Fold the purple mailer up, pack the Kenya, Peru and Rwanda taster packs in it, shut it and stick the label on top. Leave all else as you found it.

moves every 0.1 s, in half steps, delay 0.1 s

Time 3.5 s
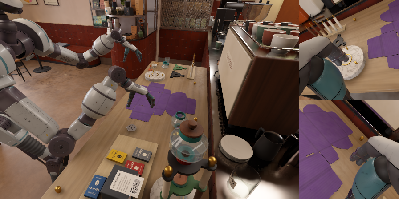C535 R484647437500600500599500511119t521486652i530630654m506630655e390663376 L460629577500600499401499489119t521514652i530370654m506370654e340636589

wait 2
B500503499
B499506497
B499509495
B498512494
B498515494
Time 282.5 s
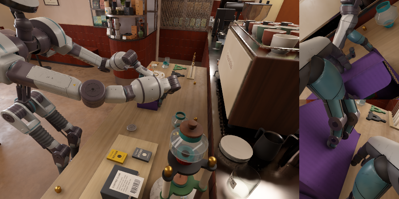C535 R521666477475597506525500597068t521498653i521618655m509554593e430607403 L496650490515599497405515526067t521485653i530399655m506397655e395643581

L496516503498500498500
hold
L502506500t500497500
Lt500498500i500501500
L496504501503500508500t500499500m500501500
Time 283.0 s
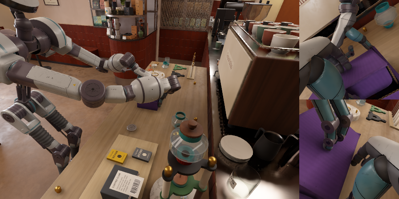C535 R521666477475597506525500597068t521498653i521618655m509554593e430607403 L495651490517598496405517526068t521485654i530398655m505396655e392644582

L487502504506500519500t500499500i500501500m500501500
L487504504507500527500t501500500i500501500m500501500
L492512503508500533500t501500500i500499500m500501500
L496520501510500533500t500499500m500501500
L498524502509500527500t500499500m500501500
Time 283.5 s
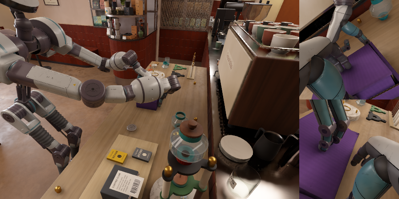C535 R521666477475597506525500597068t521498653i521618655m509554593e430607403 L492653491497600501404497527075t522489654i530395655m505392655e399641579

L500520500504500517500t499501500i500500499
Lm500501500
L498506502501500504500
hold
Lm501503500
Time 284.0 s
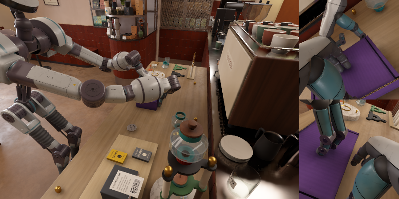C535 R521666477475597506525500597068t521498653i521618655m509554593e430607403 L491655491491600503404490527075t521489654i530395654m505393654e401640577

R502500496t500502500i500498500 L500502500i500503500m501502500
R512490483500502500500t500505500i500495500 L500484500t500496499i500506500m500505500
R520476466500502498500t500508500i500491500 L502462502t500493499i500510500m500507500
R513452445499502494500t500510500i500490500 L504440513500504500500t500490499i500511500m500510500
R494436431497502492500t500511500i500489500 L505438529500512498500t500489500i500511500m500511500
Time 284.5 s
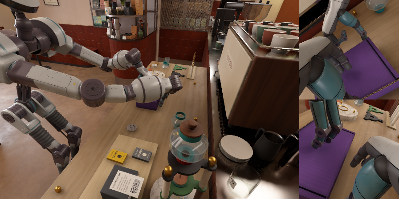C535 R524661472476597506526500597056t521505653i522609655m509554593e431605399 L492648492490599503404490528061t521483653i530404654m506400654e404638577

R480424421497502490500t500511500i500489500 L509454562499528496500t500489500i500511500m500511500
R469420422497500488500t500511500i500489500 L513476592497542496500t500491500i500511500m500511500
R467420423496500485500t500510500i500489500e472492384 L516492615495548495500t500491500i500509500m500511500
R467420423496500487500t500509500i501489500e471482392 L518496619495550495500t500492500i500503500m500505500
R469432411491502491500t500509500i501489500e470478402 L518496617495548495500t500493500i500502500m500505500
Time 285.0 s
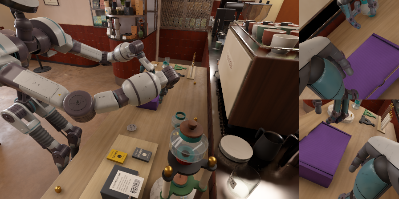C535 R518642452489599503527500596032t521521653i522593655m509554593e424604370 L495642514495600503419494558031t522469653i529418654m506417654e395628594

R471446396487504494500t500509500i500495500e469476410 L519494609495546493500t500498500
R472466382482508498500t500509500i500495500e466474415 L515496591495540495500t500501500i500499500m499500500
R473480376480510502500t500502499i500495499e465474421 L512498568497530496500t500493498i500505499m500502499
R475488372477512503500t501513497i502483496m500500497e465472427 L508498537498516498500t500500501i500500501m500501500
R475492372475512503500t500501500i500499500m499500500e466472431 L502500514t500497500i500501500
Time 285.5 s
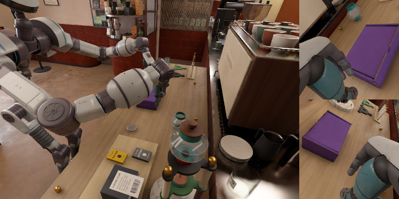C535 R511633422492599488534514593016t521532652i523581654m509554592e416598348 L498641534500600499440501580023t522463652i529421654m506419654e389623603

R477488372475512503500t500505499i500497499m499500500e465470437 Lt501488497i500507498m500505499
R475490372475512503500t501515497i502488497m500500498e465472441 Lt500498500i500502500m500501500
R475490372475512505500t500498501i499504501m500500501e464470445 Lt500503501i500498501m500499501
R475492372475512505500e464468447 Lt499508502m500497501
R477490374475512505500
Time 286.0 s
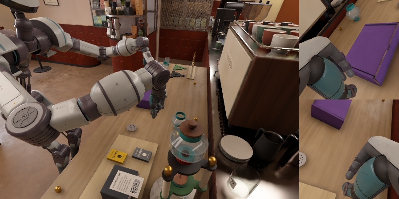C535 R505630388487594469543534584009t522537652i523579654m508554592e406591332 L498641535500600500440501580023t522463653i529420655m506420655e389622603

R475492372475512505500m500500501
R477490374477512505500t500498500
R477490372477512505500
R477490372475512507500e470472466
R477494372475512507500e473472471
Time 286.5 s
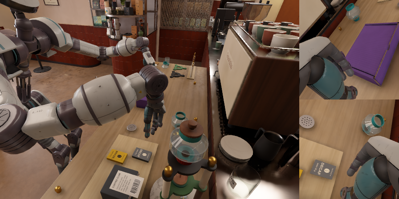C535 R499628355479585452549551570016t521532653i523583655m508554593e398585322 L498641535500600500440500580025t521465653i529419655m506419655e389623603

R479502378473512509500e482480480
R481518391468512512500e493486491
R491552428463510520500e520500517
R502576468461508525500e545512542
R510584499465506524500e554522555
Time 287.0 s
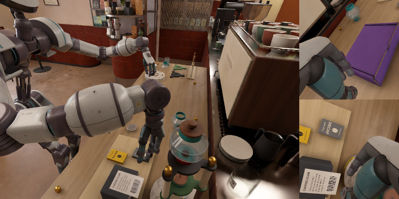C535 R494635331463566434547574548016t521532653i523583655m508554593e399583323 L498640534500600500440500580025t521465653i529419655m506419655e389622603

R511572509472504519500e548522550
R505540509483502510500
hold
hold
hold
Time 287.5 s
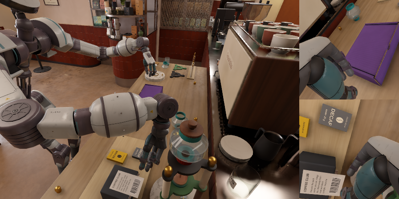C535 R495643332457553427541584536016t521532653i523583655m508554593e405586329 L498640535500600500440500580025t521465653i529419655m506419655e390623603

hold
hold
L502502500
R502500502 L500502500
L500502500
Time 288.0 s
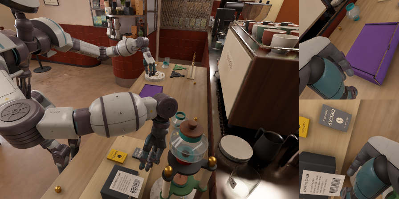C535 R495644332457553427541584536016t521532653i523583655m508554593e405586329 L498641535500600500440500580025t521465653i529419655m506419655e389623603

R502500500
hold
hold
hold
R500516498
R500536496
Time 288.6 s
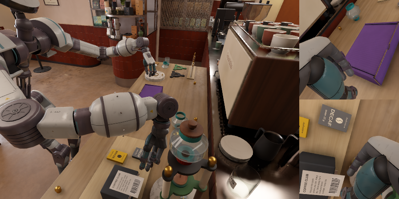C535 R496644332457553427541584536016t521532653i523583655m508554593e405587330 L498641535500600500440500580025t521465653i529419655m506419655e389623603

R500550496500500502500
R501550492
R497540488
R490530481
R485516478
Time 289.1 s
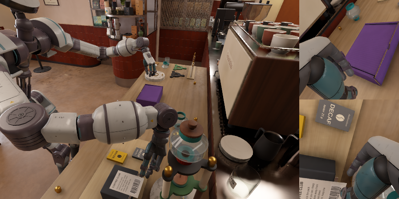C535 R495655329456552427540584536016t521532653i523583655m508554593e404591330 L498641535500600500440500580025t521465653i529419655m506419655e389623603

R481506475
R483500476
R483500478
R490500485
R497500494
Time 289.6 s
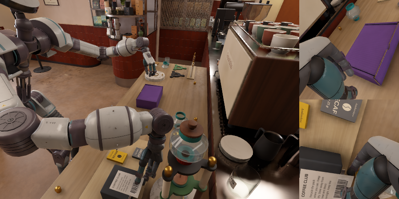C535 R491656324456552427540584536016t521532653i523583655m508554593e400592326 L498641535500600500440500580025t521465653i529419655m506419655e389623603

hold
hold
hold
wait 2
R498500498
hold
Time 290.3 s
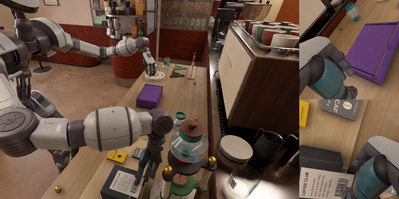C535 R491656324456552427540584536016t521532653i523583655m508554593e400592326 L498641535500600500440500580025t521465653i529419655m506419655e389623603

R498500498
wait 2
Rt500504500i500497500
Rt500505500i500496500
Rt500505500i501496500
Rt500504500i501495500
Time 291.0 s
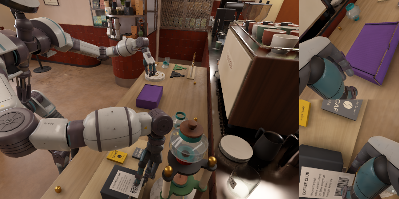C535 R491656323456552427540584536009t522537653i523580655m508554593e400592326 L498641535500600500440500580025t521465653i529419655m506419655e389623603

Rt500504500i501496500
Rt500504500i500496500
Rt500504500i500496500
Rt500504500i500496500
Rt500504500i501496500
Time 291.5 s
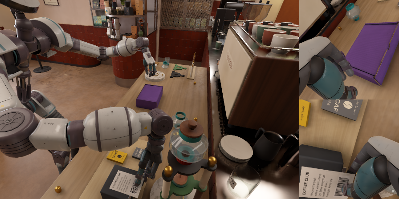C535 R491656323456552427540584536002t522542653i524574655m508554593e400592326 L498641535500600500440500580025t521465653i529419655m506419655e389623603

Rt500504500i501495500
Rt499504500i500496500
Rt499504500i500496500
Rt499499500i500495500
R500500500t500501500i500498500
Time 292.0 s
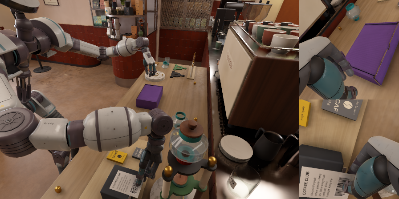C535 R491656323456552427540584536000t521546654i525568655m508554593e400592326 L498641535500600500440500580025t521465653i529419655m506419655e389623603

Rt501505498i501496498m500500498
R500500500t501507498i501496498m500499496
Rt501508498i501496498
Rm500500496
Rm501500496
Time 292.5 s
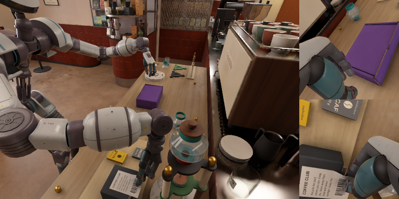C535 R491656323456552427540584536000t521548653i525565654m508553589e400592326 L498641535500600500440500580025t521465653i529419655m506419655e389623603

Rt501507498i501495499m501500496
Rt501508497i501494498m500500496
Rt501509497i501493498m500500496
Rt501511497i501492497m500500496
Rt501512496i501492497m500500496
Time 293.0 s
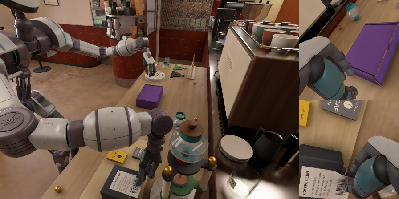C535 R491656323456552427540584536000t521548653i525564654m509554583e400592326 L498641535500600500440500580025t521465653i529419655m506419655e389623603

Rm500501497
hold
Rm500502498
hold
R500496500
R500488500
R502480500t502509498i501494498
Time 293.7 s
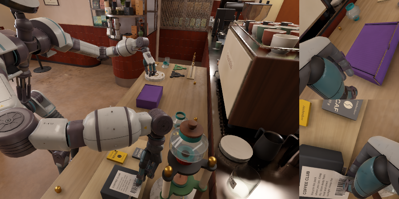C535 R491656323456552427540584536000t521549653i525564654m509556578e400592325 L498641535500600500440500580025t521465653i529419655m506419655e389623603

R502472502t502508498i501495498e502482498
R502466500t502506498i501496498e500478496
R500458498t501504499i500498499m500500501
R498456498t501503499m500499502
R500448500
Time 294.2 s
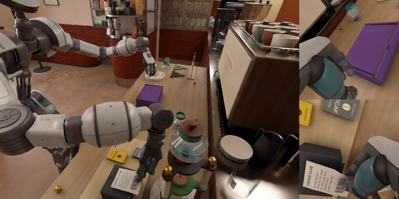C535 R491648323457552427540584536000t521549653i525565654m509556579e400587324 L498641535500600500440500580025t521465653i529419655m506419655e389623603

R500448500m500499502 L500498500502500500500
R500450500
R500450500
R500452500
R500464500
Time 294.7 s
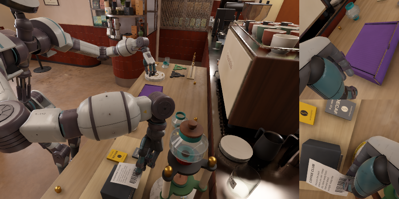C535 R491634323457553427540584536000t521549653i525566654m509555581e400582323 L498641535500600501440500580025t521465653i529419655m506419655e390622603

hold
hold
hold
hold
R499478508502496498500
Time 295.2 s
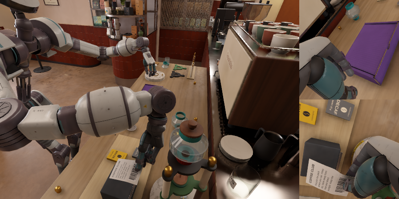C535 R491631323456552427540584536000t521549653i525566654m509555581e400581323 L498641535500600501440500580025t521465653i529419655m506419655e390622603

R497460522506488499500e493480491
R495460558519468494500e480484479
R491478592531448494500e469500474
R488490611537434492500t501505499i501495499e467514474
R490494618539430491500t501506498i501494498m500501499e470516478
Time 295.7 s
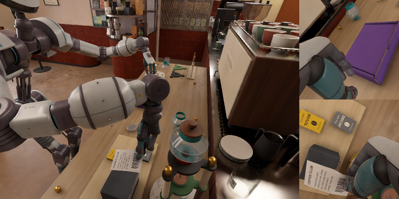C535 R491625337478565427531576558000t521549653i525566654m509555581e395580319 L498641535500600501440500580025t521465653i529419655m506419655e390622603

R489500620539430495500t501507498i501493498m500501498e478520485
R491500622535428496500t501509497i501492497e492520497
R493502626524428499500t502510497i502491497e511518511
R494502628514428502500m500500499e527512526
R494504632506428503500e542510537
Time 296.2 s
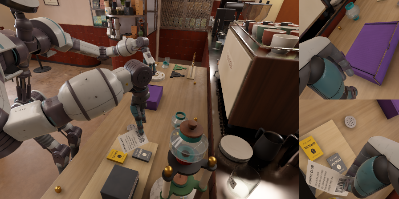C535 R490625372525582449482555581000t521549653i526565654m509556579e395584319 L498641535500600501440499580025t521465653i529419655m506419655e390622603

R494504630501428504500e547508544
R494504630500428504500i501491497e552508551
R496502627500428502500e554504555
R496502627500428502500e553504559
R497502625498430502500e555502563
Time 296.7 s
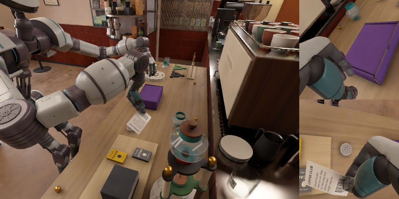C535 R489626402547583471439555558000t522549653i526564654m509556579e407585332 L498641535500600501440499580025t521465653i529419655m506419655e390622603

R498502627498430502500e556502569
R498502627498428502500e554498571
R500500627498428500500e553496575
R501502625498430500500e549494577
R499504623500430496500t502509497i501493497e543498574
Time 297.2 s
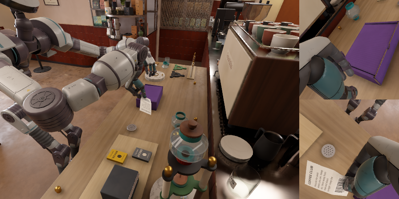C535 R489626436555583502417555509000t521549653i526564654m509556579e421585350 L498641535500600501440499580025t521465653i529419655m506419655e390623603

R499500621503430490500t501508498i500494498e534498565
R499504619508432481500t501507498i500495498e524508549
R500504615513436473500t501505499i500496499e514514536
R499506609518438470500t502506498i501494498e505522521
R501506605522440466500t502508498i501493498e500528514
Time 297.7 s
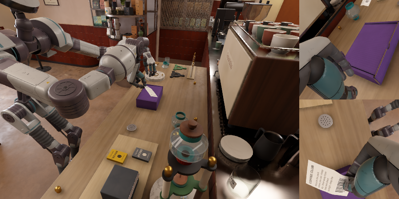C535 R489627468554575539433566466000t521549653i525565655m509556579e426586363 L498641535500600501440499580025t521465653i529419655m506419655e390622603

R500520601522444468500t502509497i501492497
R503528589522450470500t503510496i502491496
R503550561515464478500t503511496
R502566531510480487500
R501572510t502510497i501491497
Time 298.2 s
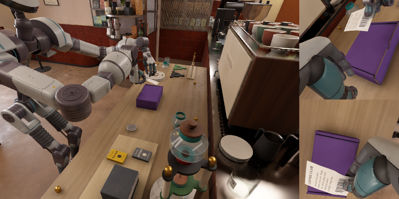C535 R488634491545555570467584456000t522549653i526565654m509556579e425597366 L498641535500600501440500580025t521465653i529419655m506419655e390622603

R500568500
R498558498t502508498i501492498
R500546498t502505499i501496499
R500538498t502504499i501497499m500500501
R500532498i500497499m500500502
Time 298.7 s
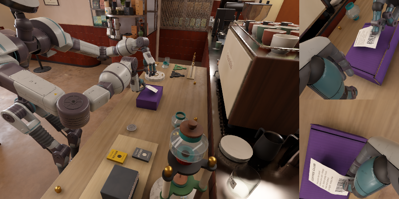C535 R488648491545553572468585457000t521549653i526564655m509556579e423605366 L498641535500600501440500580025t521465653i529419655m506419655e390622603

R500528498
R500524500
R500516500
hold
hold
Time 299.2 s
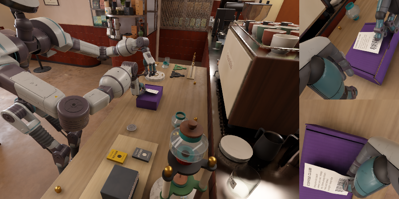C535 R488654491545553572468585457000t521548653i525565655m509556581e422607366 L498641535500600501440500580025t521465653i529419655m506419655e390622603

hold
L505502476500514500500
L512506451500530500500
L520510422500546502500
L523512408500554502500
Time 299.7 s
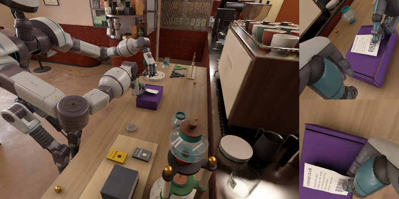C535 R488654491545553572468585457000t521548653i525565655m509556581e422607366 L500642527500600500456500590025t521465653i529419655m506419655e397624596

L525512398500560500500
L525512398500560500500
L523512398500560500500
L522514400500558500500
L519524412500552500500
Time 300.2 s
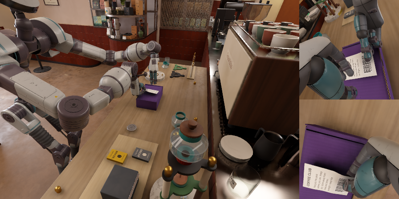C535 R488654491545553572468585457000t521548653i525565655m509556581e422607366 L506645503500600500502500600025t521465653i529419655m506419655e418624573

L515534429502542500500
L507544461502524500500
L502544486
L500540502
L498532502
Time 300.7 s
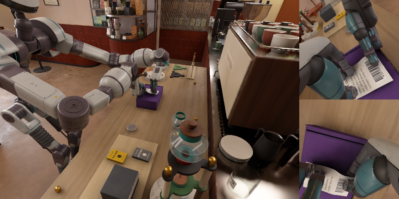C535 R488654491545553572468585457000t521548653i525565655m509556581e422607366 L508654491500600501526499596025t521465653i529419655m506419655e424625563

L500518502
L500516502500500500500
Ri501496498m500499501 Li501500500
hold
Rt501505499
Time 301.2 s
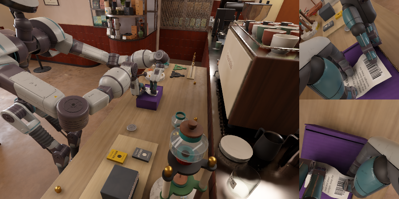C535 R488654491545553572468585457000t522548653i525565654m509555581e422607366 L508655491500600500526500596025t521465653i530420655m506419654e423626563

R502498498t500502499i500498499
R504496500t500499500i500499500m500501499 Li500499500
R506494501i500500501
R506494503t500499500i500501500
R506494503t500499500i500501500 Lt501499500
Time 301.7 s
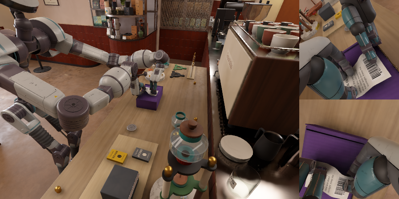C535 R489653491545553572468585457000t521547653i525566655m509556581e422607366 L508656491500600500526499596025t521465653i530420654m506419654e423626563

R503496504t500498500i499502499
R504496502t500495500i499506500m500500501
R504496502t500492500i498512499m500499506 L500516500t501499501
R506496503i498513500m500497506
Ri498512500m500500504
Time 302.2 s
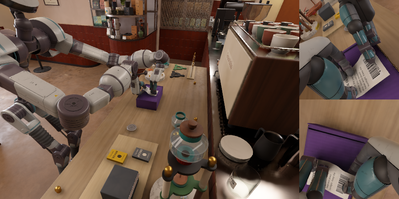C535 R489652492545553572469585457002t521541653i524574654m509555584e423606367 L508655491501600501526499596025t521464653i530419654m506419654e423626563

Ri499508500m500500503
Rm500500503
Rm500500503
Ri500500501m500500503
Ri500499501m500500503 Lt500501500i500500501
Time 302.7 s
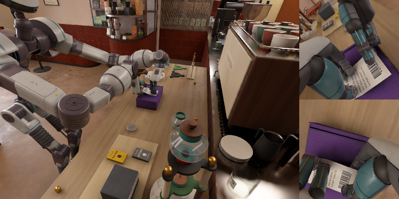C535 R489651492545553572469585457009t521539653i523582654m509554589e423606367 L508655491501600501526499596024t521464654i530419654m506419654e423626563

R500502498i500498501m500500503
Ri500497500
Ri500497500
Ri500497500 Lt501500499
hold
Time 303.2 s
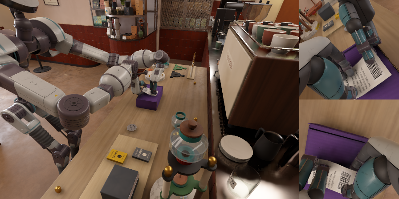C535 R489652492545553572468585457008t521539653i523580655m509554592e423606367 L508655491500600501526499596025t521465654i530420655m506419655e423626563

R500502502i500498500 Li500498500
R489500505i500498500
R477500507
R464498512
R459494505 Li499500500
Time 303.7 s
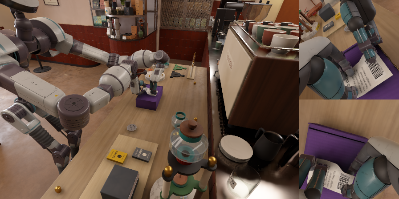C535 R487652492545553572469585457007t521538653i524577655m509554592e422606366 L508656491500600500527500596024t523464653i530420654m506420654e423626563

R451480492 Lt499495499i500504499m500502500
R445466473i499499499 Lt499490498i500507498m500504499
R447454453 Lt498489498i500508498
R455450436 Lt498505502i499496502m500497501
R469450426e473466428 Lt497509503i500493502m500496501
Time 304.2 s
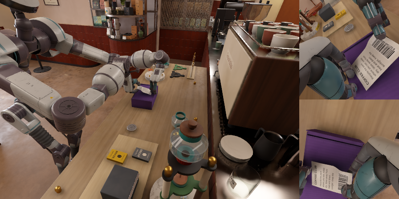C535 R475644487545553572469585457006t521538653i524577655m509554592e418603356 L508656492500600500526500596011t523456651i530427652m506423653e423626563

R476450420 L498514500t497512503i500492502
R480450419i499501500 L487516504t497512502i500492501m500499500
R479456425 L474516511t497512502i500493501
R484462438 L464516514t499513502
R489472456 L462516515t499512502i500494501
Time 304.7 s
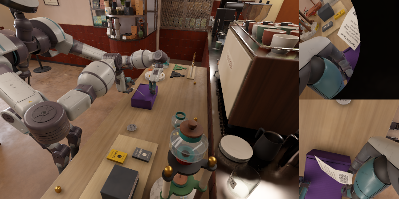C535 R468632467545553572468585458007t521539653i523577655m509554592e410596338 L505655492501600501526499596020t520461652i530421654m506420654e420628566

R495484477i499501500 L462514515t501512503i500495502
L464514516t503508502i500494502
L464516514t504495500i500501500m500501500
L464516514t505485497i500507498m500503499
L462516511t504486497i500507498
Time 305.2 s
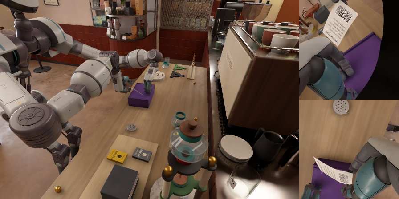C535 R467629463545553572468585457007t521539653i523578655m509554592e408595336 L496655495501600501526499596030t517469654i529417655m506420654e414630573

L471514508t505490498i500504499m500501499
L496512500t504498500i500499500m500499500
Ri500499500 L521510493t503503501i500497501
L538510489i500496501
L544510487t498504501m500499501e527486475
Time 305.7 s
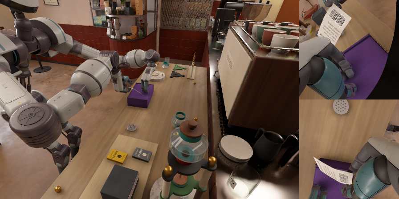C535 R467629463545553572468585457007t521539653i523578655m509554592e408595336 L494656495500600500526500596016t524458652i530423653m506421653e415630572

L546512490
L546512490t497504501
L544514489i500497501
L544516489m500499500
L544518489t499503500
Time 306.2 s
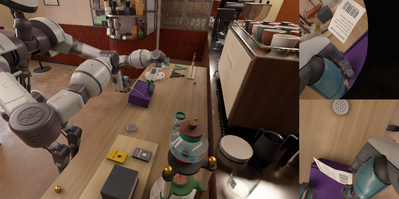C535 R467629463545553572468585457007t521539653i523577655m509554592e408595336 L504655492499600500527501596020t522462653i530423653m506420654e422626565

L539510491i500495502
L523488495i500494502
L505462507502494498500i500495502
Ri499501500 L490440533500482498500i500500501
L481444560500468498500i500501500
